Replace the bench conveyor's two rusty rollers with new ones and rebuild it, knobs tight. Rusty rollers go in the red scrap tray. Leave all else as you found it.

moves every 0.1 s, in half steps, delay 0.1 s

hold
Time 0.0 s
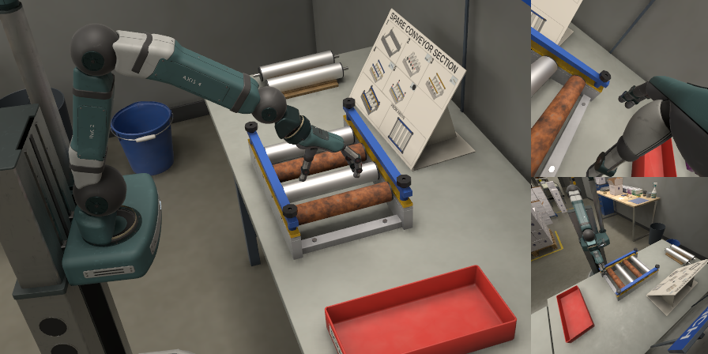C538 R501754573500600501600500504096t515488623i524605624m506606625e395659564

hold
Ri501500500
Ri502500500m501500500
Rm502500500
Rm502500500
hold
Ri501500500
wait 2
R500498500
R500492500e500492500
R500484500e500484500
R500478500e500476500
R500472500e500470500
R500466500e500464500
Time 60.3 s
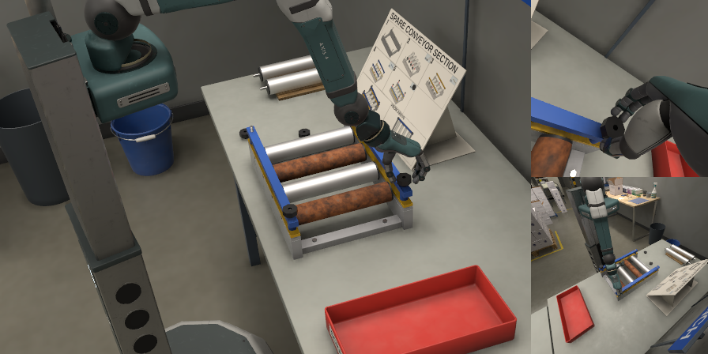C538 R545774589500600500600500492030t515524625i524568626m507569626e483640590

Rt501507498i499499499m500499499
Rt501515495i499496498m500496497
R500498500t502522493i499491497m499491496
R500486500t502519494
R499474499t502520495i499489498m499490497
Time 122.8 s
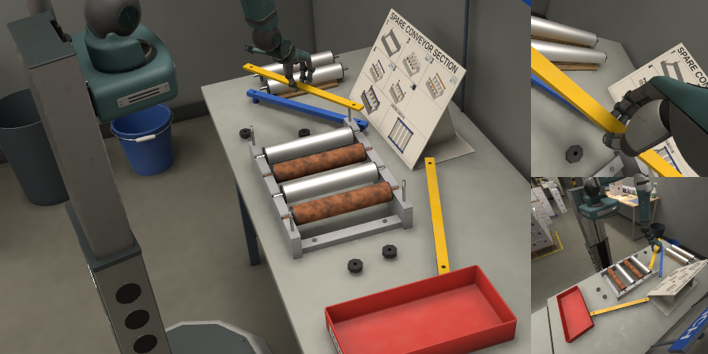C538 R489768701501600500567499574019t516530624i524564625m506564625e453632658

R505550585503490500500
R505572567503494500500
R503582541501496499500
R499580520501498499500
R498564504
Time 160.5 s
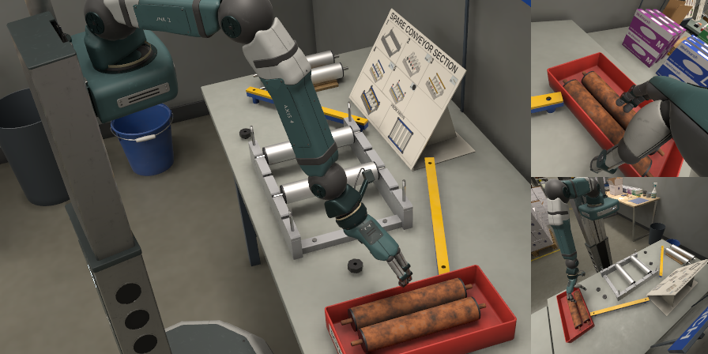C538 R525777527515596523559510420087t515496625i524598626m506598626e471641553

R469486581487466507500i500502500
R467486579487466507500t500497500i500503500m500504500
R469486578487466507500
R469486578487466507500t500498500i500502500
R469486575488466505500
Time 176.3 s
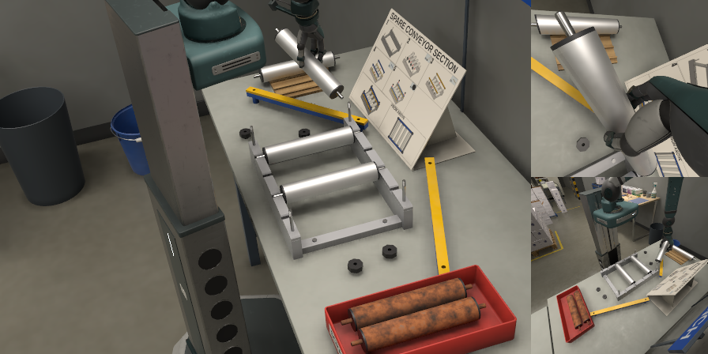C538 R494756703466589471562545565042t516532623i524589626m506590625e486611681

R506496448493534510500
R505498449493534510500
R505500449493534510500
R505502449493534510500
R505502449493534510500
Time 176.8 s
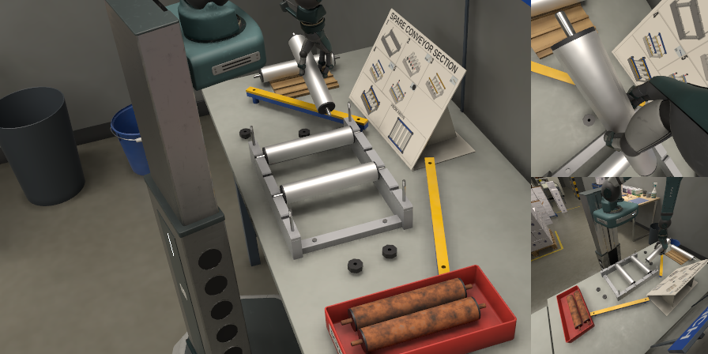C538 R494757690450584478575555538042t515532623i524589626m506590626e492610676

R505504452493534510500
R503506451491534508500
R502506452493534507500
R503508453493534507500
R503510453493534507500
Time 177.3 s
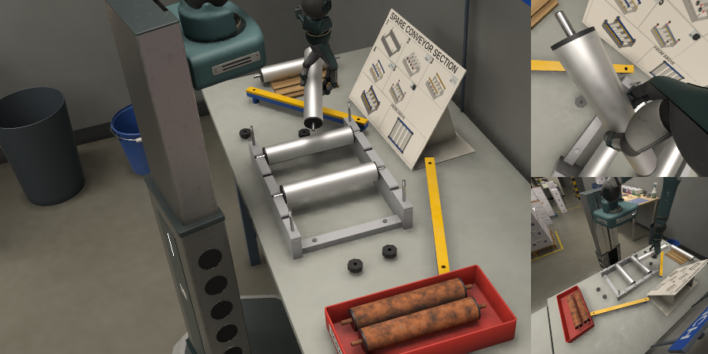C538 R495759677438578491578562508042t515532623i524589626m507590626e500612670

R500510453493534507500t502526488i499491500m500479496
R500512456493534507500
R499514457493534507500
R499514457493534507500
R500516459493534507500
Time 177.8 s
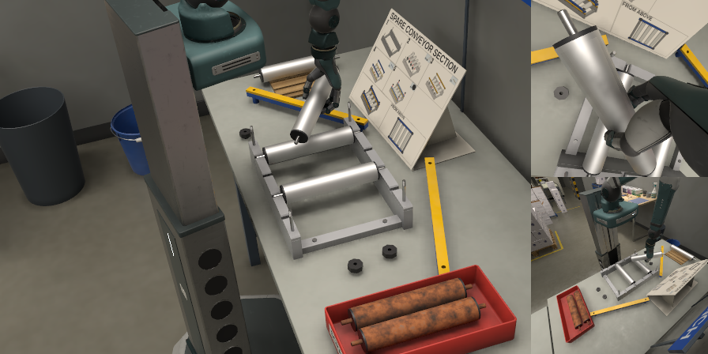C538 R495763665433574507571567478042t516533622i523590626m507591625e508616663

R499518460493536507500
R497518462493536507500
R497520462493534507500
R498520463493534507500t502524489i499489500m499477496
R497520465493534507500
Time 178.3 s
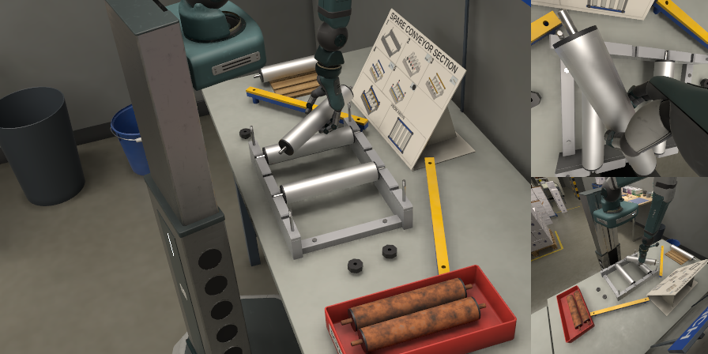C538 R495769653433570524554568451042t516533622i523590626m507591625e518623654

R496520466491536505500
R496520466491536505500
R497520467493534507500
R497520467493532507500
R497522470493530507500
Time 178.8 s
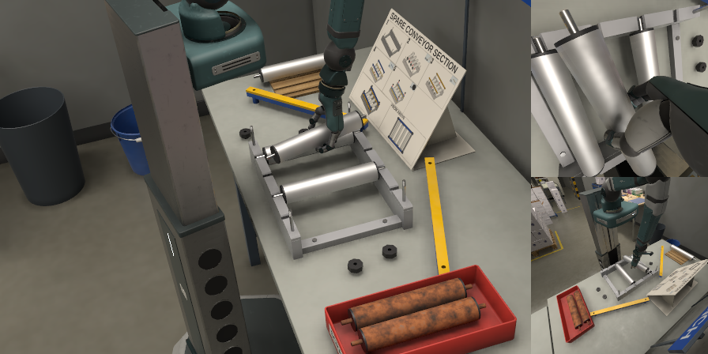C538 R495775643439568540530567432042t516533622i523590626m506591625e525631642

R498530477493526504500
R498534486494518503500
R499522496497510500500
hold
R498496504500500500500
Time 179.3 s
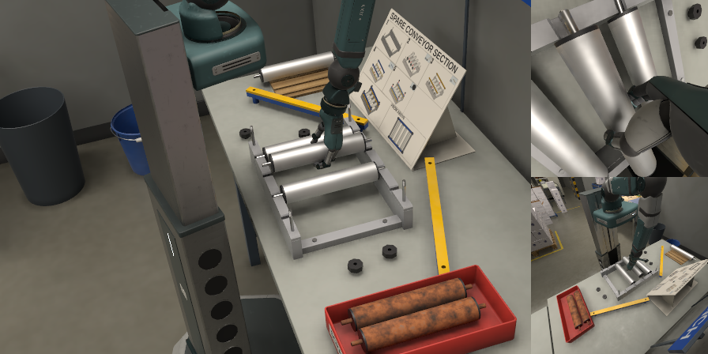C538 R495782639444568547518565426042t517533622i523590626m506591625e528638636

R498496504
hold
R500498503499500499500
hold
R499506501
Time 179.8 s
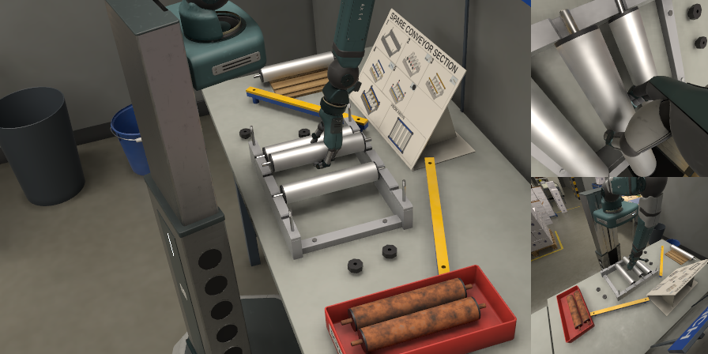C538 R495782639444569547518565426042t517533622i523590626m506591625e528638637

R501522501
R501524501
hold
R499500501
hold
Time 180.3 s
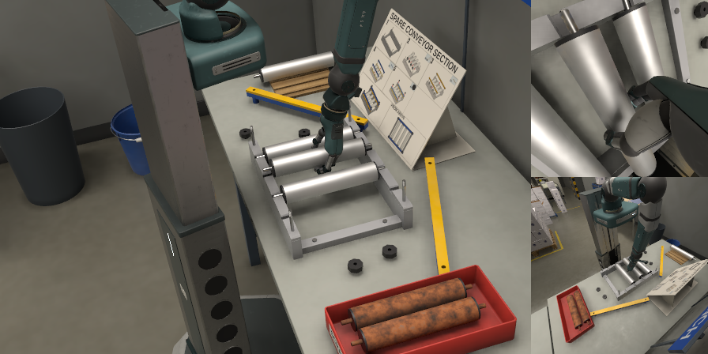C538 R495786639444568547518565426042t517533622i523590626m506591625e529643637

hold
hold
Rt500525489i500488501
R500496503
hold
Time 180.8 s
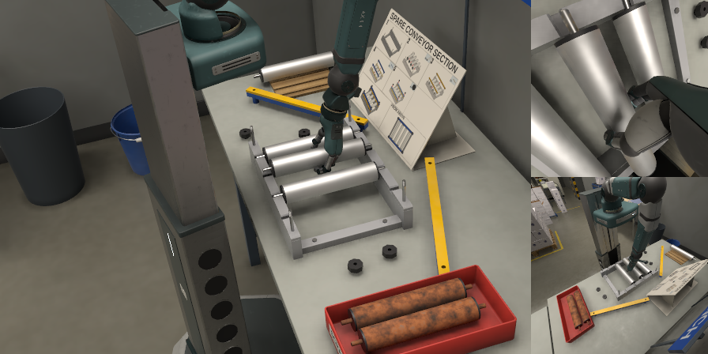C538 R495786639444569547518565426042t516533622i524590626m506591625e529643637

hold
hold
R498506504499500499500
R497514506499502496500
R497516503
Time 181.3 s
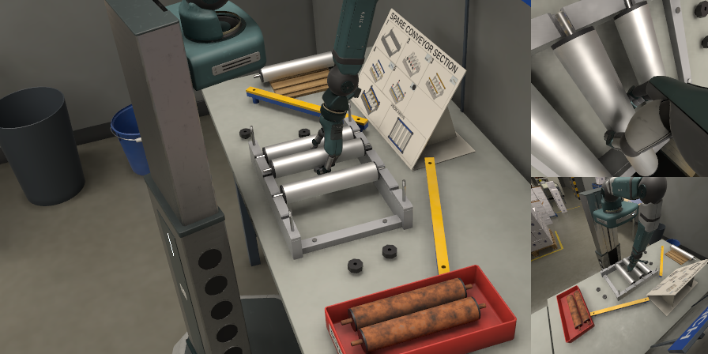C538 R495788640445569547519565426042t516533622i524590626m506591625e529644638

R499514501
R499514501
R499514501
hold
hold
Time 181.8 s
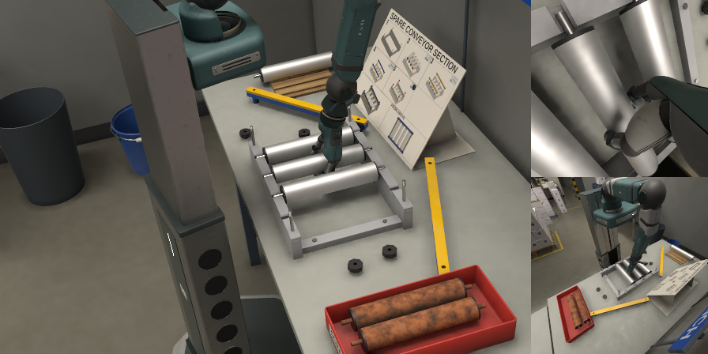C538 R495792640446570547519564426042t516533622i524589626m506591625e529648638

R499500501
R500498500
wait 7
Rt501525489i499489500m500479497
R499500501t500512496i500495500m500490499
R500502503t500499500i500501500m500500501
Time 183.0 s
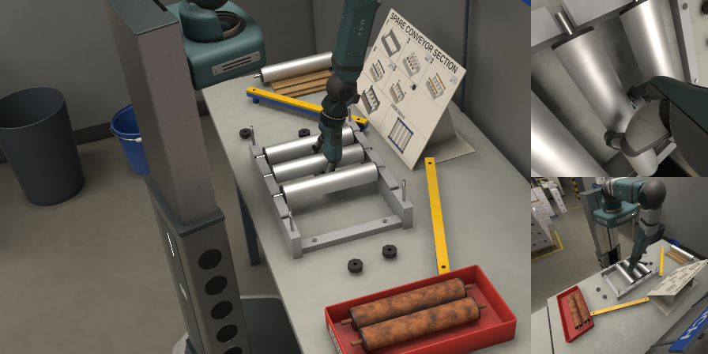C538 R495792640446570547519564426042t516533622i524589626m506591625e529648638

R500500503t500498500i500502500m500502500
R500498506t500496500i500504501m500504500
Rt500479501i500509500m500511499
R501496504499500501500t500463502i500510499m500516499
R501496504t500466502i500511497m500513500
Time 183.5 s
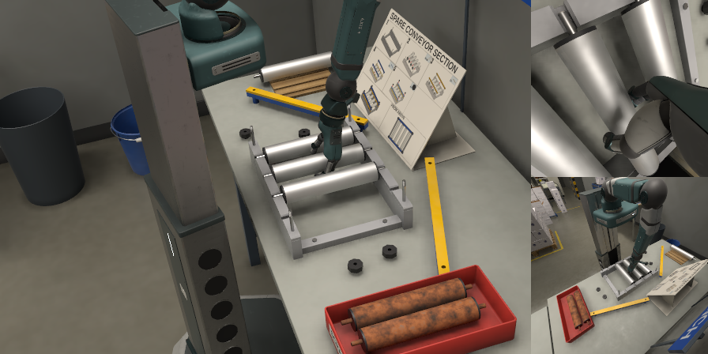C538 R495791641446570546519564425063t516521623i524600626m506599625e529648640

R501496504t500476499i500508497m500505500
Rt500488498
R501498501i500503498m500498500
Ri500502499
R500498500i500501499
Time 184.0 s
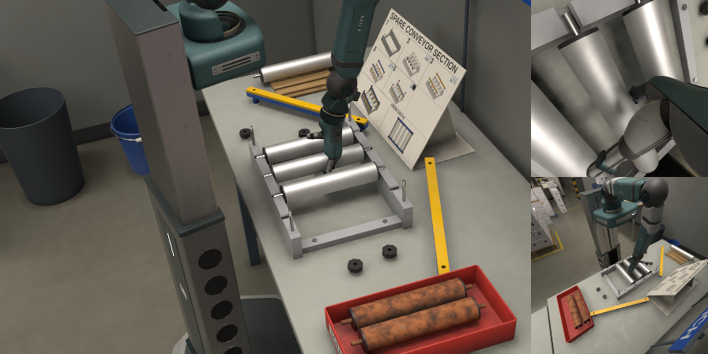C538 R495791642445570546518564425096t516489623i523608623m506607625e528647641

R500490497
R502480493501500501500i501500500
R503468486503500500500
R505458485503498500500
R503448489503498500500i500501500
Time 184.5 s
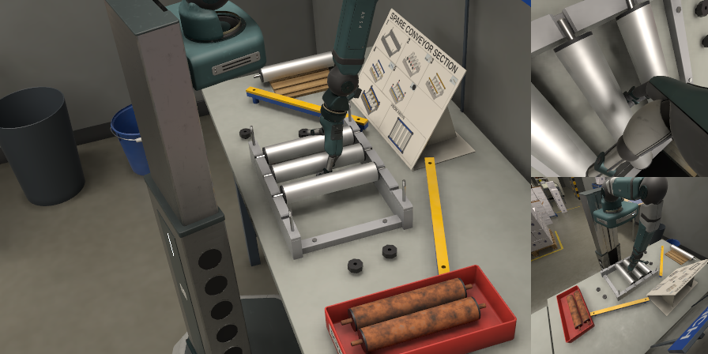C538 R496785640445569547518565426096t515488623i524606624m507606625e528640636

R503444494501498501500i500499500
R501464499
hold
hold
R501500499i500501500
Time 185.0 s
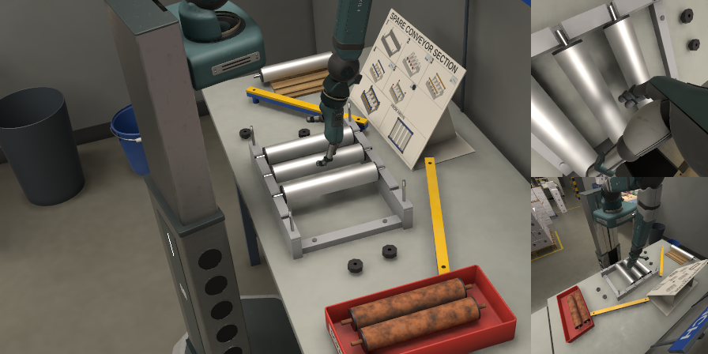C538 R496776639445568547519566427096t515488623i524605624m507606625e527633635

hold
hold
hold
hold
R500500497
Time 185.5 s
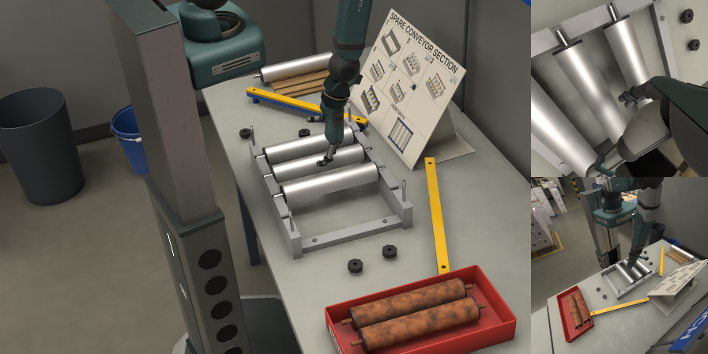C538 R496776638444568547519566427096t515488623i524606624m507606625e527633635

hold
hold
hold
hold
R508482512503490497500t500503501i500498501m500498500
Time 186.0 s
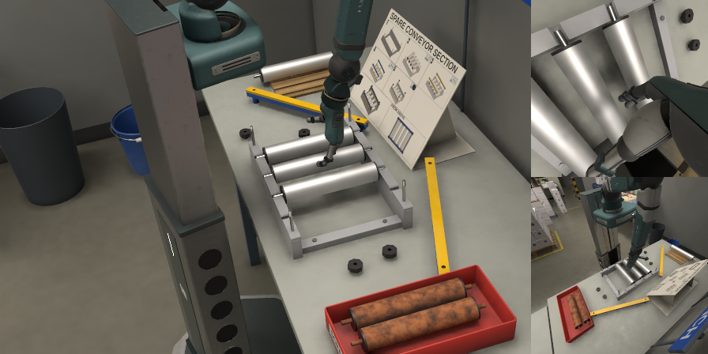C538 R496776638444568547519566427096t515488623i524606624m507606625e527633634

R516462523506478495500t500511503i500494502m500494501
R521454532506470492500t500503501i500498501m500499500
R524452538507468490500t500512503i500493502m500493501
R524456538509466492500t500501500i500498500m500497500
R526462536509466492500t500502499
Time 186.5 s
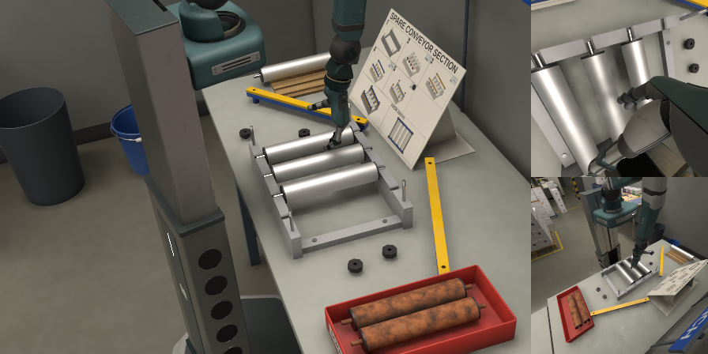C538 R501766646439570537539568438089t516497626i524599626m506601626e520619643

R524468538509466492500m500497499
R521474540509466492500t499500499i500503498m500497499
R518480543507466493500t499501499i500504498m500496499
R518484546507466493500t500503500i500498498m500496500
R518488546507466490500t500508501i500505499
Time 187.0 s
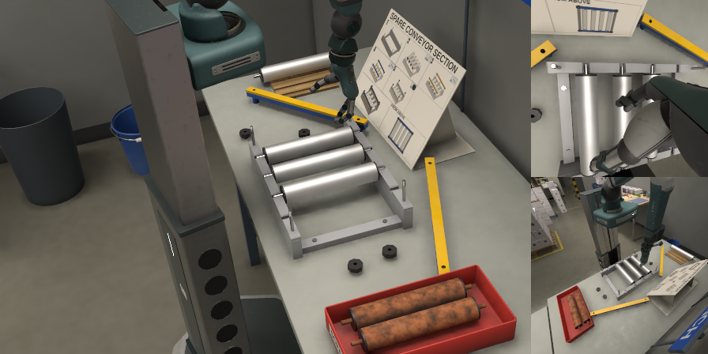C538 R506758658434572521561568460083t515498624i523595627m506596625e513612652

R517490547507466490500t500503500i500504498m500497500
R514492547507466490500i500501499m500498500
R515494549507466490500t500500499i500492499m500497500
R515496551506466492500t500501500i501495498
R514498553506466492500t500502500i501498498m500497500
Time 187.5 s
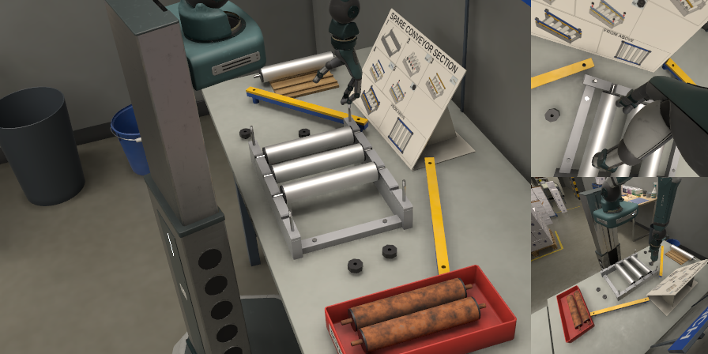C538 R510756671436577505576564487075t515502624i523592628m506592625e507611660

R512498554507466490500t500505500i500507499
R511498556507466490500t500513500i500501501m500493500
R508498555507466490500t500504500i500497500m500498500
R506500557507466490500t500511500i500489500m500494500
R505500558507466490500t500495500i500498499m500501500
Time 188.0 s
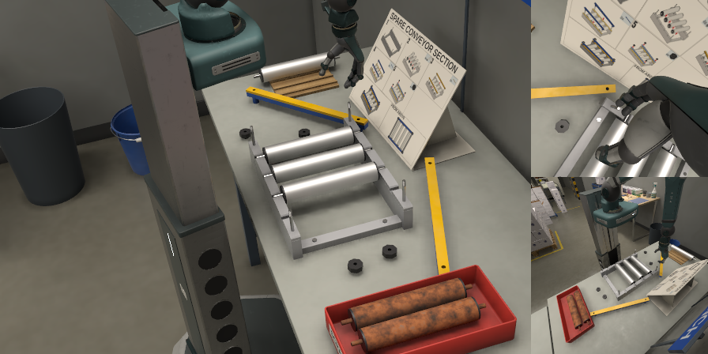C538 R513756685444582490580557518063t515511624i524592626m506586625e502612668

R504500560507466490500t500496500i500498499
R501498562507466490500i500499500m500502500
R498498562507466490500t500498500i500497500m501500500
R496498564506466489500m500499500
R493500563506466489500t500501500i500500499
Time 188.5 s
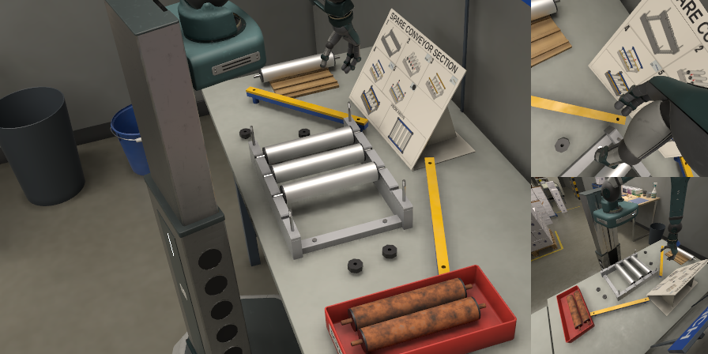C538 R514756702457588479574548547064t515508624i524587625m507586625e496614675

R489500565506468489500t500501500i500499500
R488498566506468489500
R486498567506466489500
R482500569506466489500
R479500569508466488500
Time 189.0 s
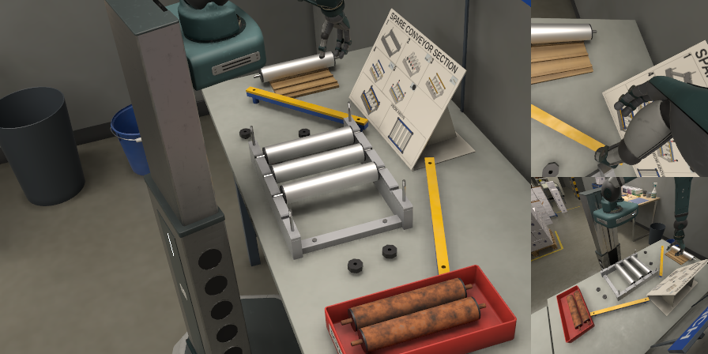C538 R512756719474593473559538571062t515508624i524586625m506586625e490617682

R479500569508466488500
R479498571508468488500
R478498573508468488500
R476502571508468488500
R475506573508468488500
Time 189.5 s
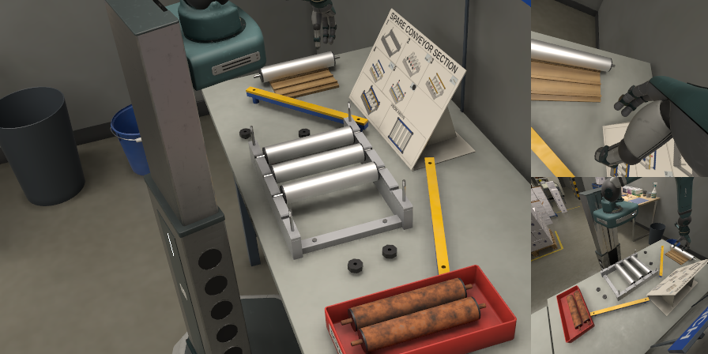C538 R507756739494596473537527589062t515508624i524586625m506586625e482621689

R472510573508466488500
R472512573508466485500
R469520572509468486500
R465526574509468486500
R462536574509468486500
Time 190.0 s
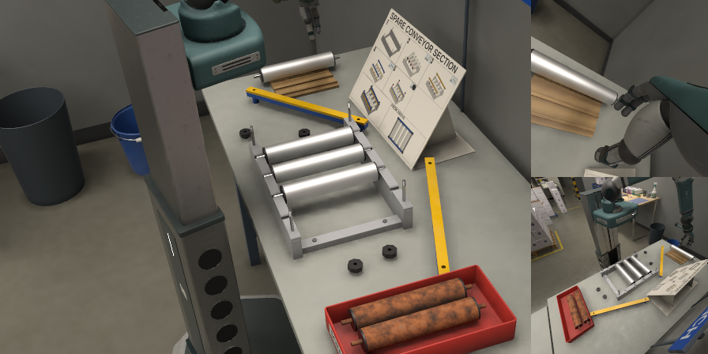C538 R500760759514597481510518598062t515508624i524586625m506586625e475631696

R458546572510468485500
R452556572510468485500
R451562570508468485500
R458564561509474486500
R464562547509480489500
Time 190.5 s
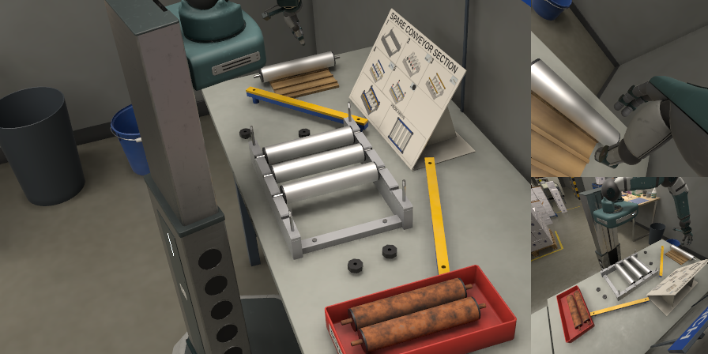C538 R489774779531595495482511598062t515508624i524586625m506586625e467653702

R479552528506488495500
R490540510503496497500
R496522501
hold
R500500500
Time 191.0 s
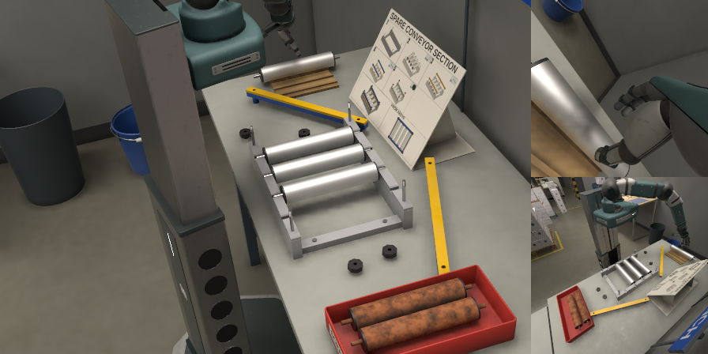C538 R486785784535594500476509597062t515508624i524586625m506586625e465664702

R500500500500500500500
hold
R501502499
R502514496
R502528493503502500500
R502540493
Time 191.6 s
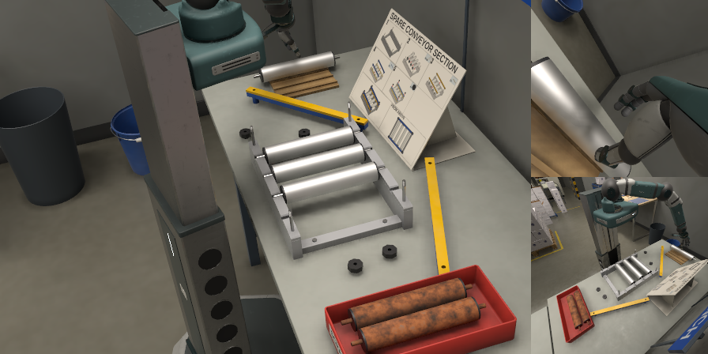C538 R486787784535594500476509597062t515508624i524586625m506586625e465667702

R502546493
R502542496
R500534497
R499528499
R500522500
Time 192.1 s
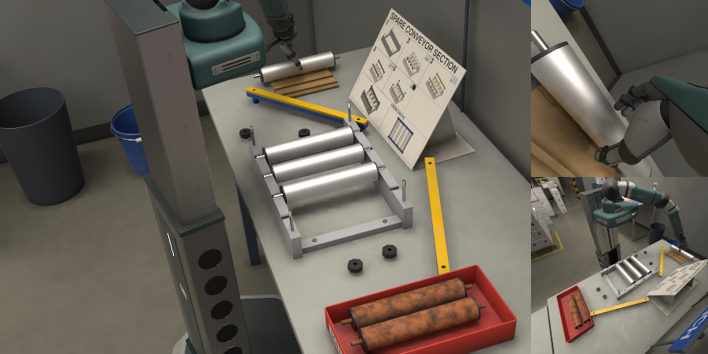C538 R486798783535594501476508597062t515508624i524586625m506586625e465678700

R500510500
hold
hold
Rt500506500i500494500m500494500
Rt500512500i500488500m500488500
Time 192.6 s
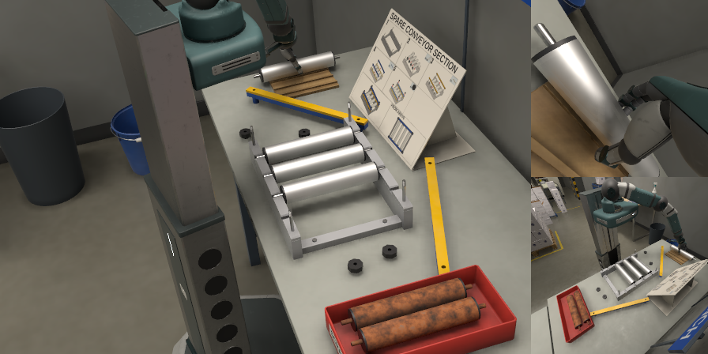C538 R486800783535594501476508597061t515509624i524585625m506585625e465680699

R500500500i500488500m500488500
Rt500511500i500490500m500489500
Rt500506499i500499499m500498499
Rt501519496i499494498m500494497
Rt502531491i498488497m499488495
Rt503531492i498486498m499486496
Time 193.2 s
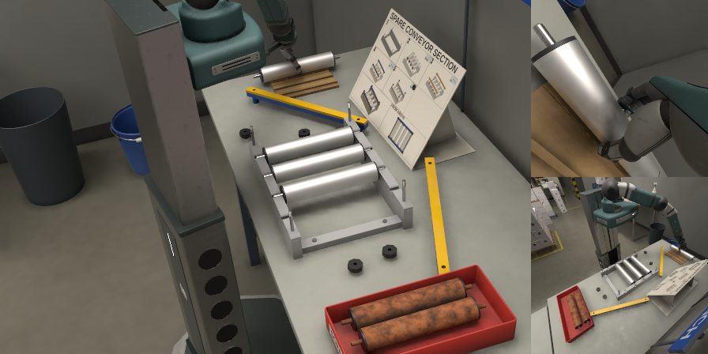C538 R486800783535594501476508597045t515517624i524576625m506577625e465680699

R499496501t503532491i499482497m499483495
R500486503
R501470501m500483495
R501448501
R499432499
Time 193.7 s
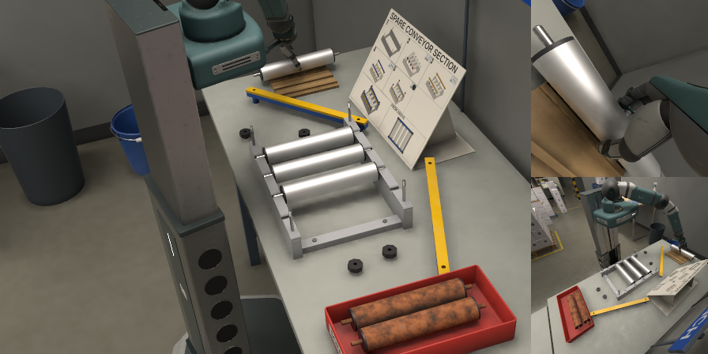C538 R486795783535594501476508597043t516517624i524575625m507576625e465673701

R499438499
R500452500
R501474499
hold
R500496497
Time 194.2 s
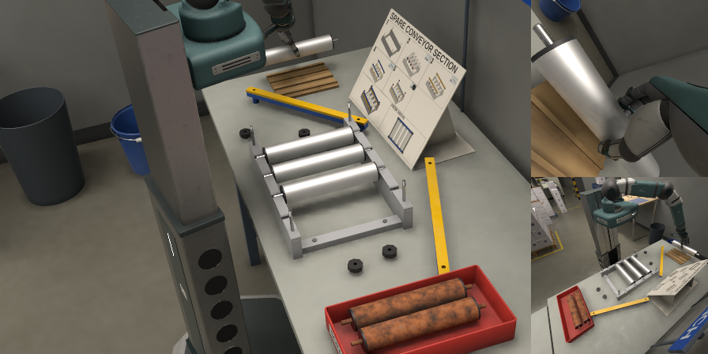C538 R486785783535594501476508597043t516517624i524575625m507576625e465662702

hold
R500494497500502500500
R502488485499504501500
R504478469496506504500
R506466448493512507500
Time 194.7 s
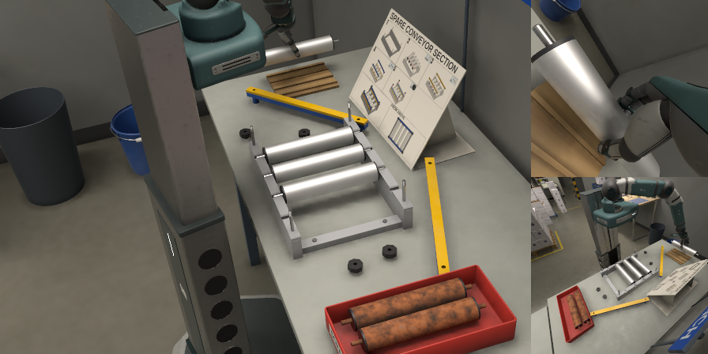C538 R486783779534594499479509597043t516517624i524575625m507576625e466658703

R510456428491516511500
R512448416490520512500
R513446408487522512500
R515444404487524512500
R515446404487524512500
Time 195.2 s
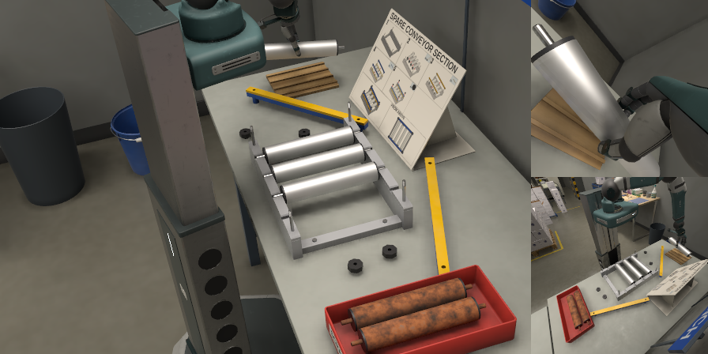C538 R489771757522596485496516599043t516517624i524575625m507576625e471635699

R515446401485526514500
R516448400485526514500
R516454400487528512500
R516462397487530512500
R518470396485532514500
